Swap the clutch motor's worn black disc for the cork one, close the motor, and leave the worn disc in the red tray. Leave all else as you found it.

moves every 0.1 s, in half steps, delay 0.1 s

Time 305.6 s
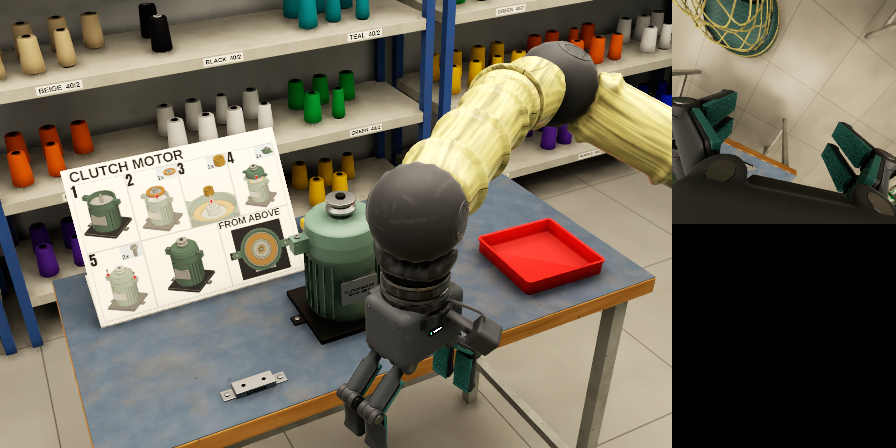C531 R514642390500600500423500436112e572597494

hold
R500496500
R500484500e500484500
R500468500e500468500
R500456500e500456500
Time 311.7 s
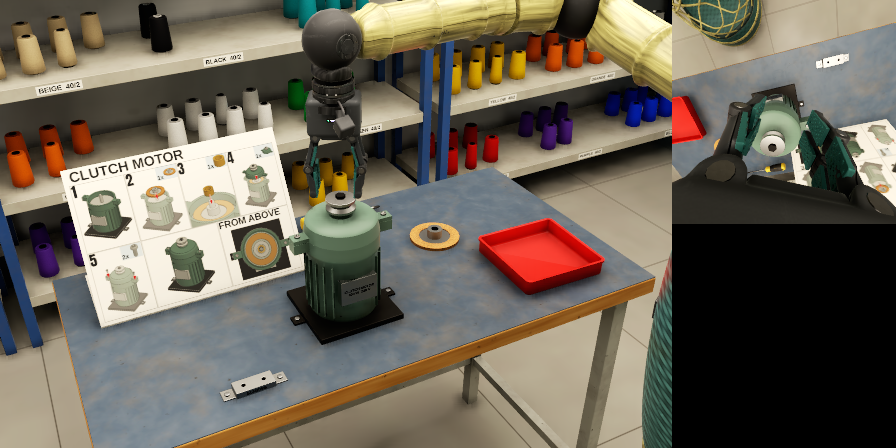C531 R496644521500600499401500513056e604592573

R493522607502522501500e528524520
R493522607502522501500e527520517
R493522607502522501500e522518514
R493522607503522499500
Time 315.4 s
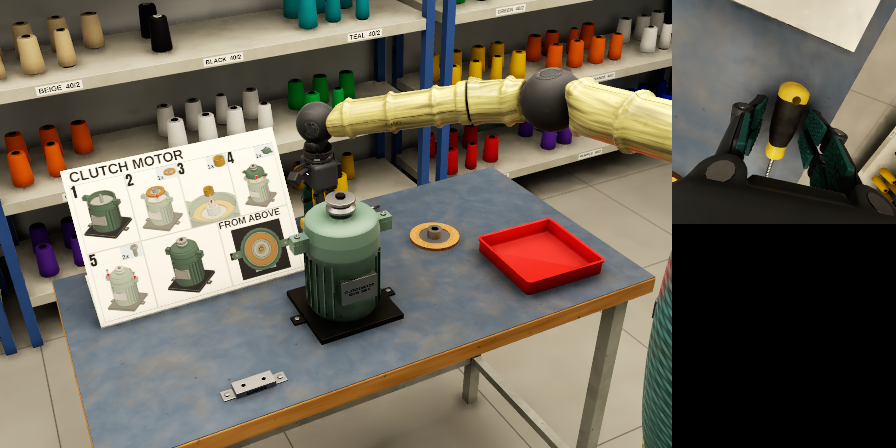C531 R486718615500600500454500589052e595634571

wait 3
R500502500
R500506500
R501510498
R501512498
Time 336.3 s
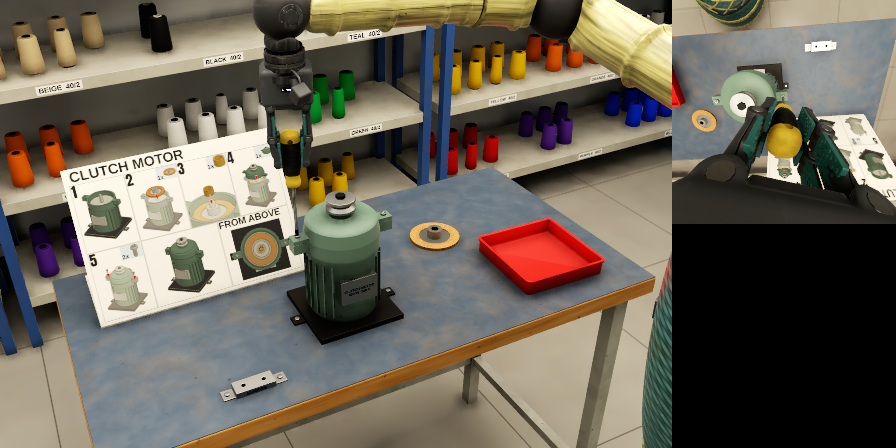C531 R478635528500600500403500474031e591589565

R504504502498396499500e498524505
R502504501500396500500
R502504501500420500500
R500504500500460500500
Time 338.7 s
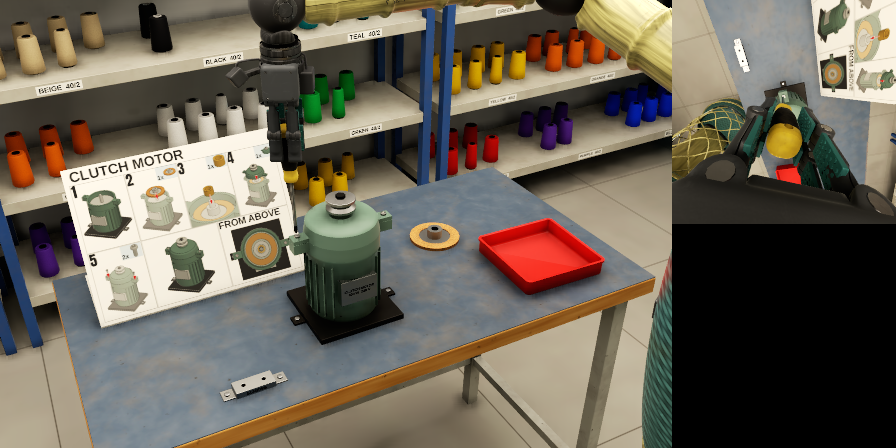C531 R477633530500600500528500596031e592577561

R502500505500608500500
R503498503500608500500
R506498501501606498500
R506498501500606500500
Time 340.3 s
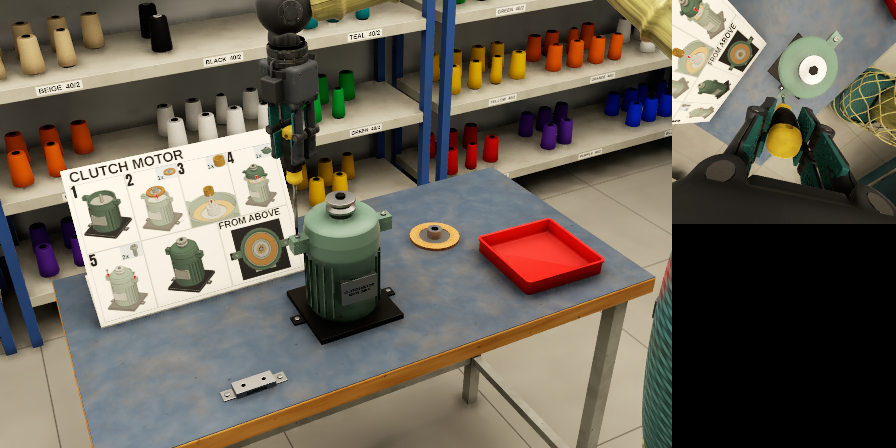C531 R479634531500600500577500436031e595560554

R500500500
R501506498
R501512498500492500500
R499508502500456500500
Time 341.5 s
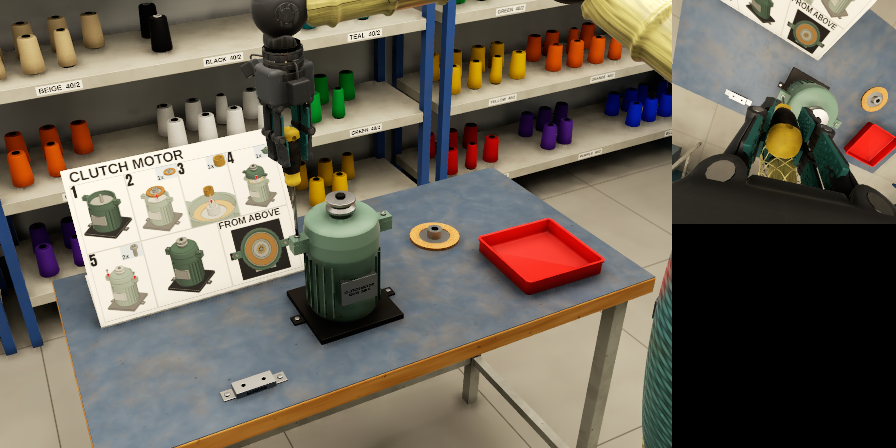C531 R477635531500600501560499580031e593574560

R498506495498392499500
R498506495498392499500e497534512
R499506493498392499500
R501506494498392499500
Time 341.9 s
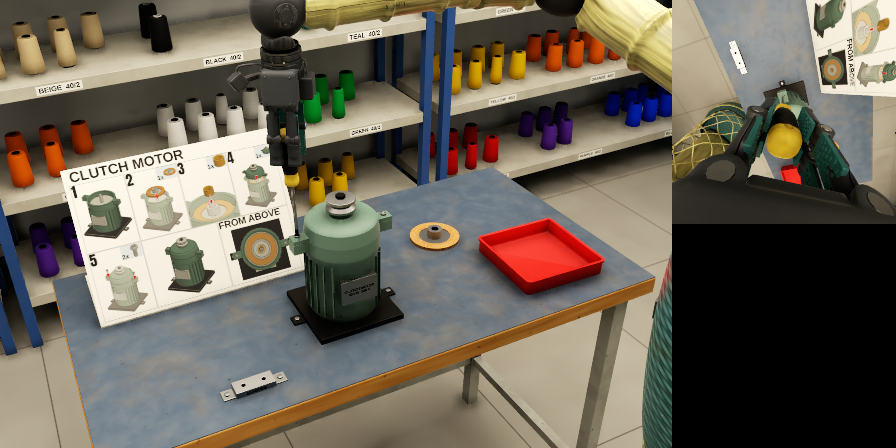C531 R476635530500600501485499599031e591579562

R501506494498392499500
R502504495498392499500
R502504495498392499500
R504504495498392499500e500532511
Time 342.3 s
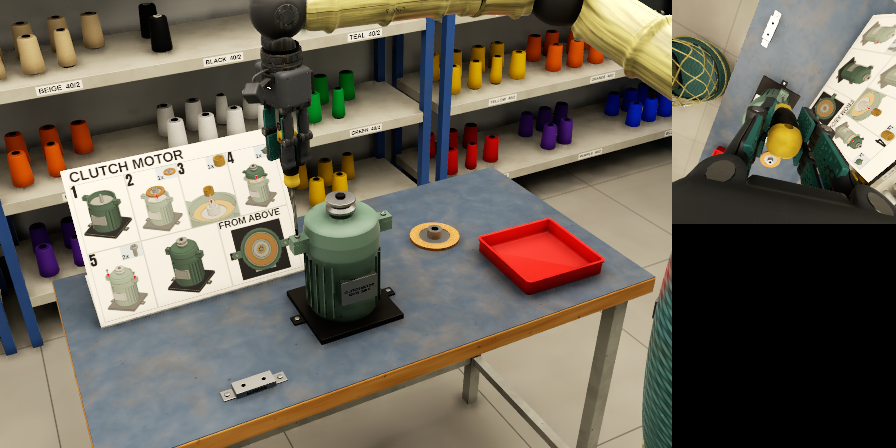C531 R477635529500600501425499566031e591583563

R503504497498392499500
R505504498498394499500
R504504500498396499500
R504504500498396499500
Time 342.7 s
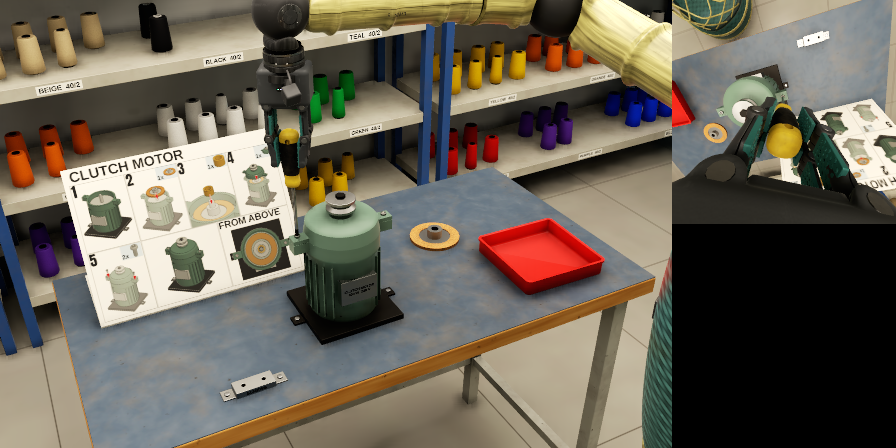C531 R478635528500600500400500493031e591588565

R504504502498396499500
R504504502500398500500
R504504502500398500500e499524506
R502504501500418500500
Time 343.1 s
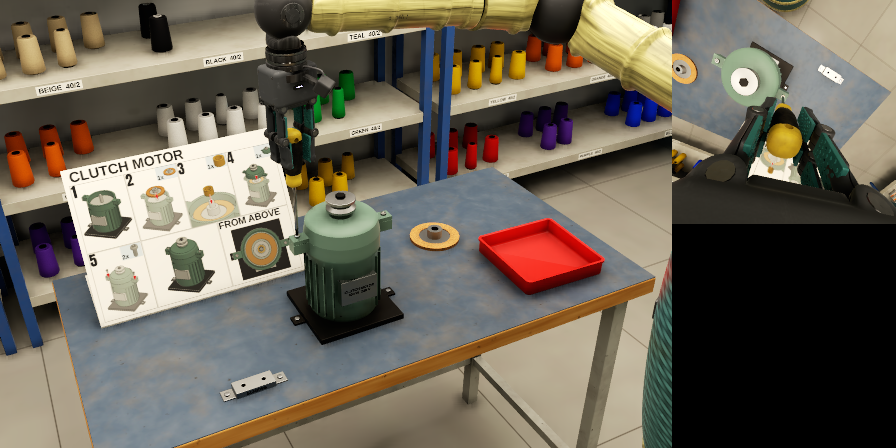C531 R479635529500600500433500426031e591592566

R500504500500460500500
hold
R500504500500498500500
hold
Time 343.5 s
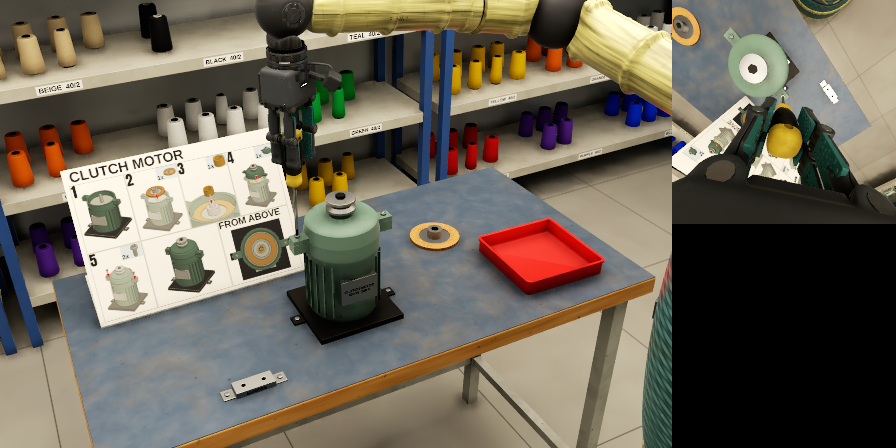C531 R479634529500600500447500415031e591593566

hold
R501494498
R499484497500506500500
R499484497501542498500
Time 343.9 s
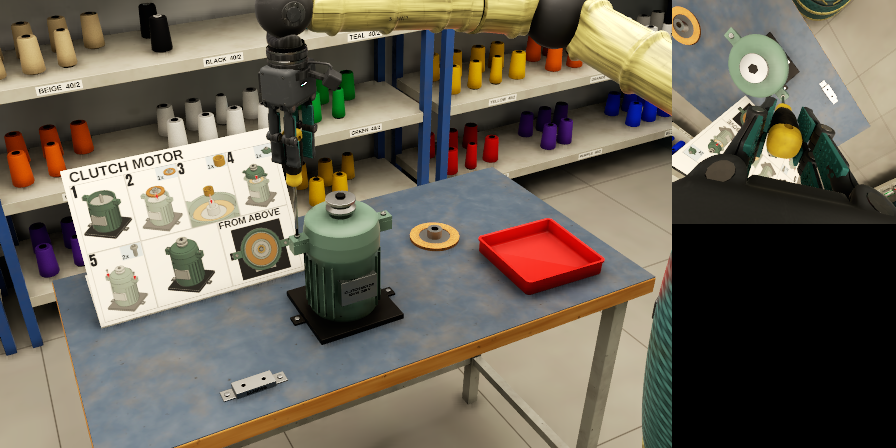C531 R479633529500600499446499416031e591592566

R497494497501580498500
R495500496502598501500
R496498498502602501500e502486496
R496498498500602500500
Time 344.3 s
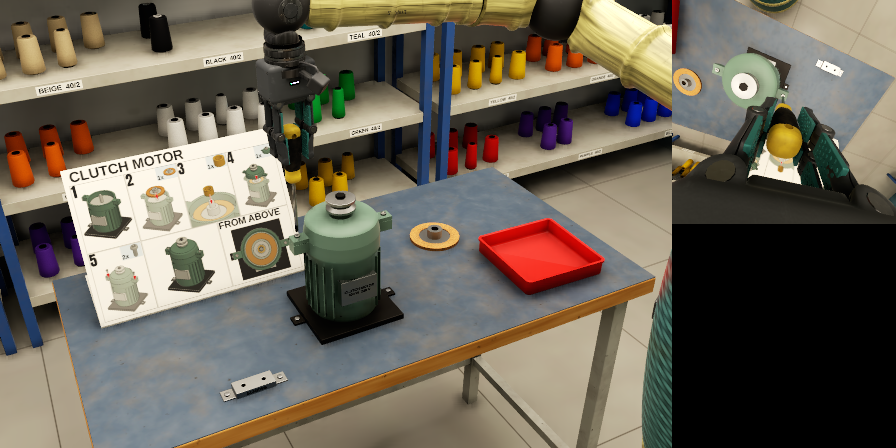C531 R478632529500600500403500478031e591588565

R496498498500602500500
R496500498500602500500
R496500500500604500500
R497500503500606500500e500486496
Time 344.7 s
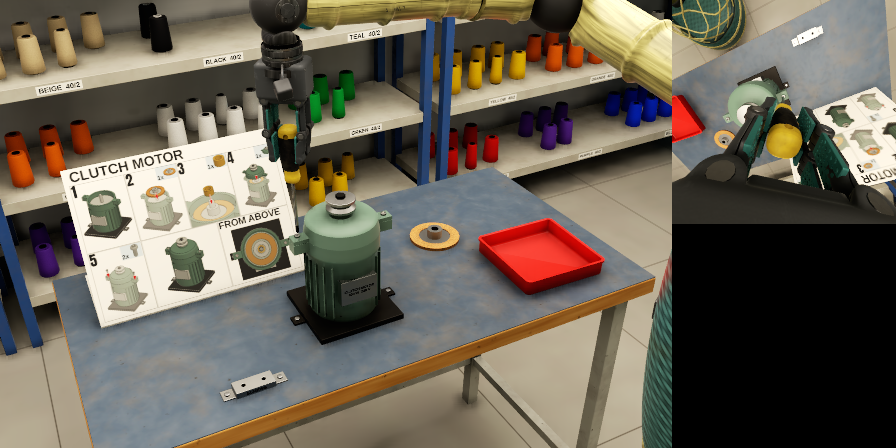C531 R477633529501600500415501552031e591584563

R498498504502606501500
R498498504502606501500
R498498504499606502500
R498498504499606502500
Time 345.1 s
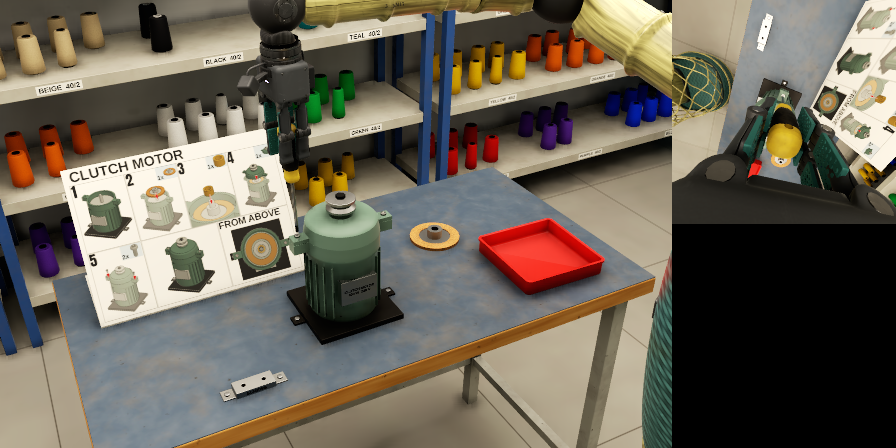C531 R477633529500600500468500595031e591580562

R499498506500606500500
R503500503500606500500e502482495
R503500503500608500500
R505500504500608500500
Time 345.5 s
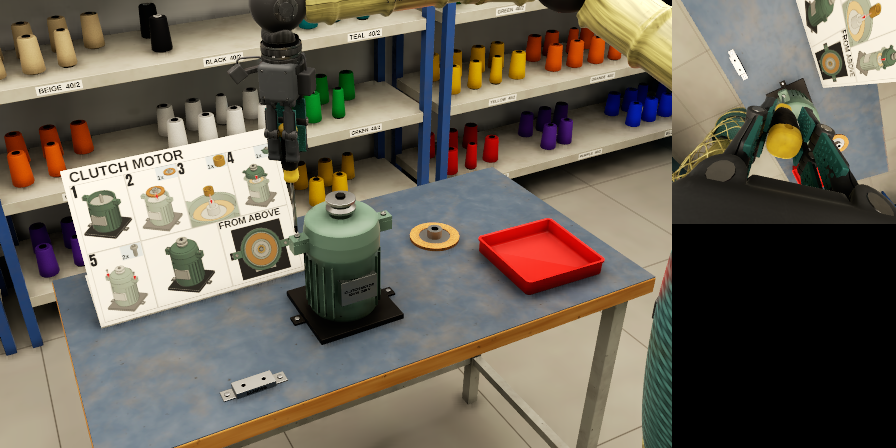C531 R477633531500600500546500589031e593575561

R505498502500606500500
R504498502501606498500
R504498500501606498500
R504498500502606501500
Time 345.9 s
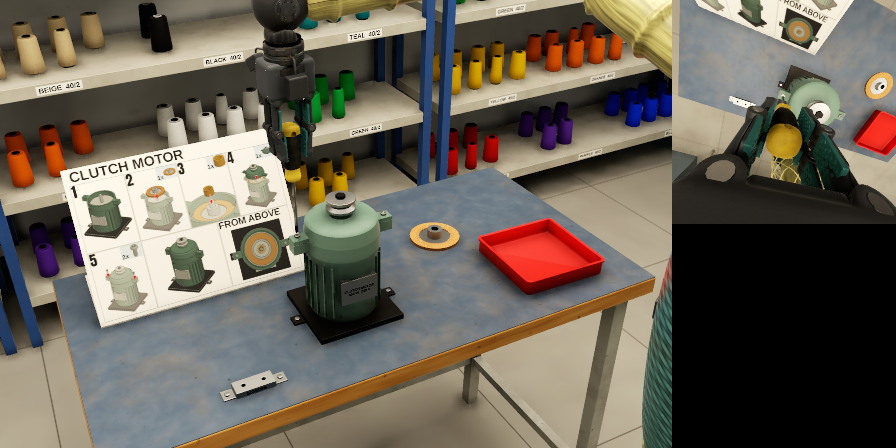C531 R478633531500600500598500519031e594568558

R505498498502606501500e507472490
R506498496500606500500
R505500498500606500500
R503502497500584500500
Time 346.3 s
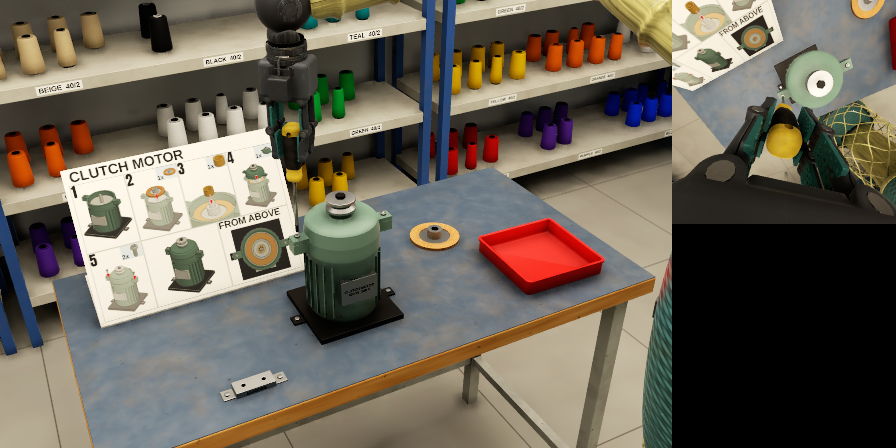C531 R479633531500600500583500444031e595561555

R501504498500540500500
R500510500500510500500
R499512502
R500510500500476500500
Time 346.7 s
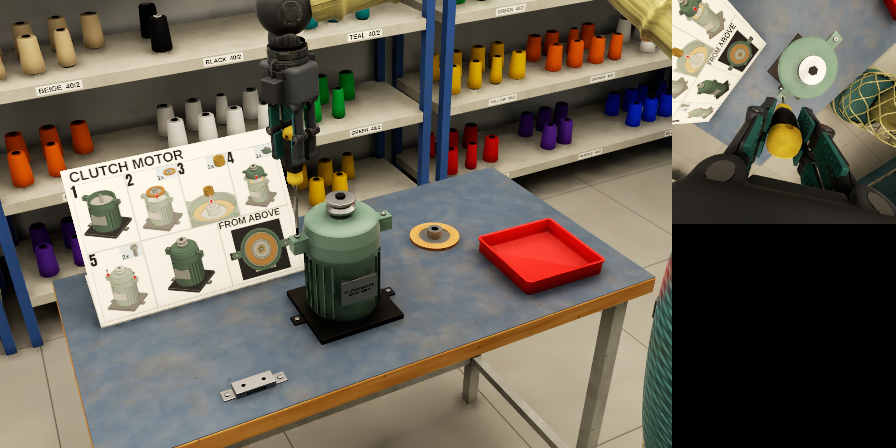C531 R479635531500600500577500436031e595560554

R497506501500434500500
R495506502500404500500
R495506502498392499500
R496506500500390500500
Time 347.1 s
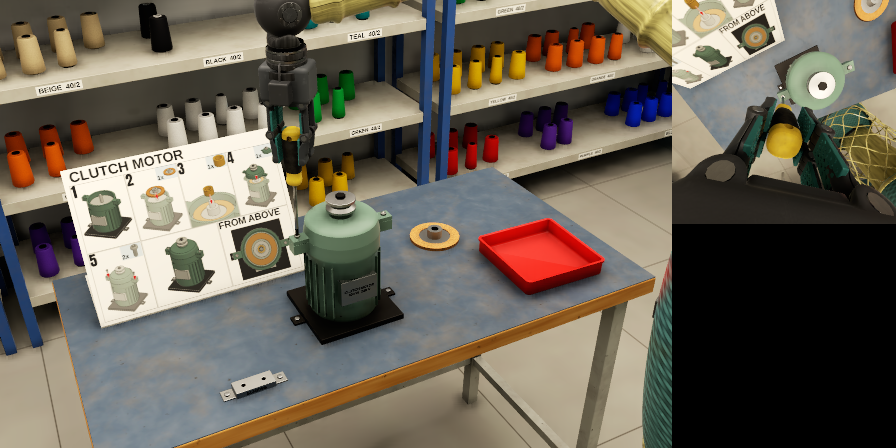C531 R478634531500600500600500492031e594566557

R496506498500392500500
R495506498500392500500e493542516
R495506498498392499500
R495506498498392499500
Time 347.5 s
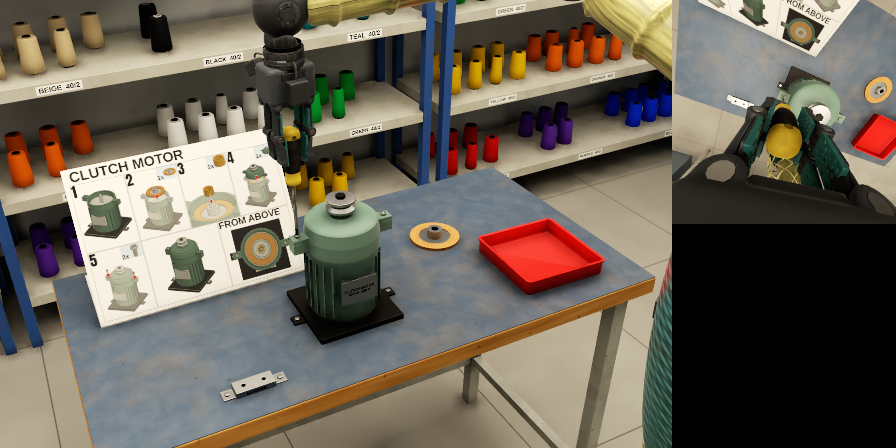C531 R477634531500600500568500573031e593573560

R496506494498390499500
R496506494500390500500
R498506495498392499500
R500506496497392501500
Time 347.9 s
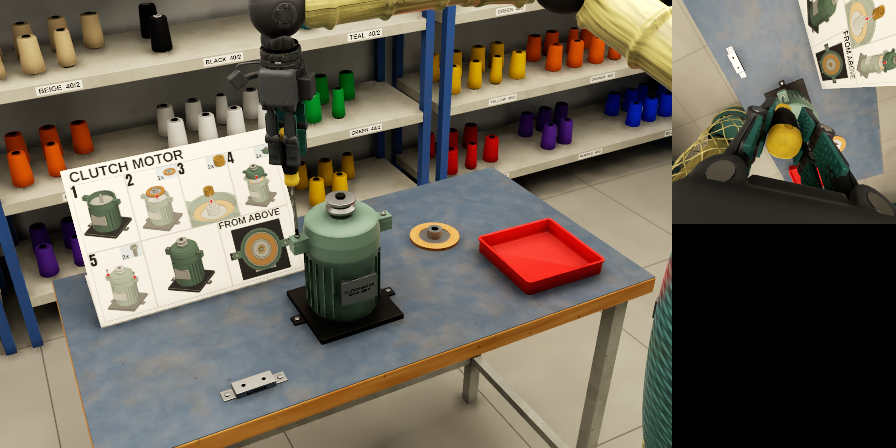C531 R476634530500600501505499600031e591578561

R501506494497392501500
R501506494498392499500e498534510
R501506494498390499500
R502506495498390499500
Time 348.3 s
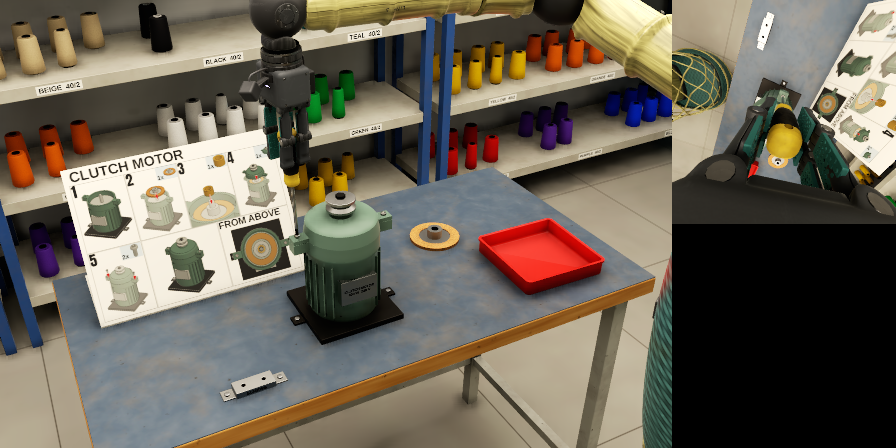C531 R477634529500600500424500565031e591583563

R503506497498392499500
R505506498498394499500
R504506500498394499500
R504506500498396499500
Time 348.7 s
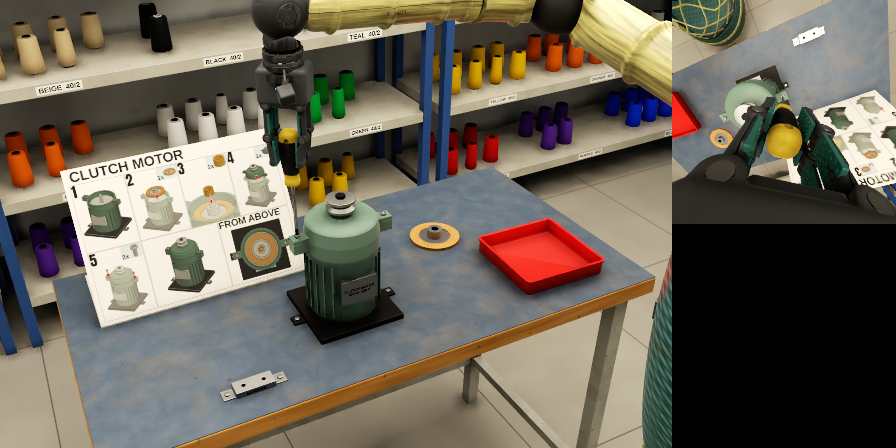C531 R478634528500600500400500502031e591587564

R504506502500396500500e499526508
R504506502500396500500
R503506503500396500500
R503506503500404500500
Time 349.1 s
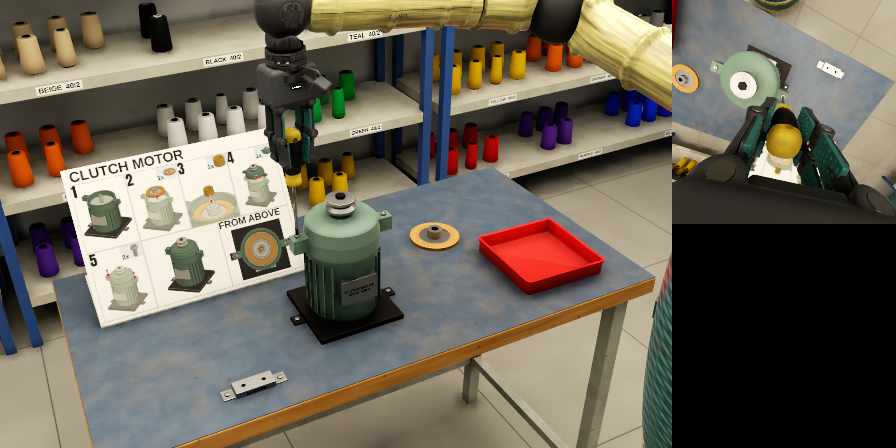C531 R479634529500600500426500432031e591591566

R501506503500438500500
R500506500
hold
hold
